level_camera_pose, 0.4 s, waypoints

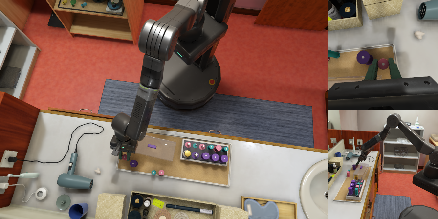R -191 1021 56, -11 84 -54, -98 0 19, 25. Camera 1073, 0 96 27, 100 0 0
R452755264489584446402500519025

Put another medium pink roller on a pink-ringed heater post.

R455745264490584446402500518022
